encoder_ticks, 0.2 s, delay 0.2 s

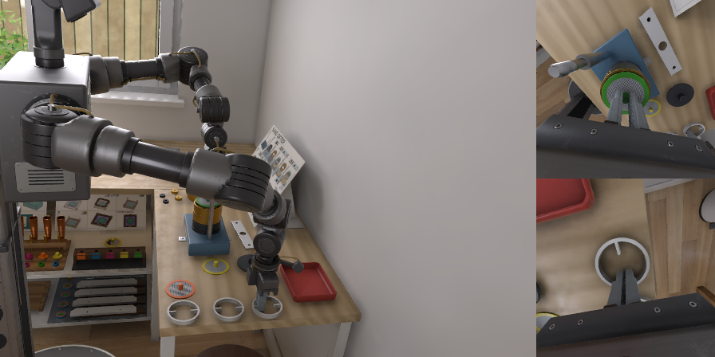R joints 87 27 -126 82 -52 2 -29, 550 -273 775, 0 0 -100, -8 -100 0, 3. L joints 100 12 -112 105 -68 4 42, 479 97 921, 0 0 -100, 65 -76 0, 12. Torso joints 754. Base. Camera 161 -1164 1556, 35 85 -39, 94 -32 13
3033,2352,616,2981,1452,2070,1722,3,3182,2190,770,3244,1274,2091,2529,12,754,0,0,2048

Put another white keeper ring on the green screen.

3032,2352,616,2980,1454,2069,1721,0,3168,2187,764,3236,1280,2079,2522,0,754,0,0,2048
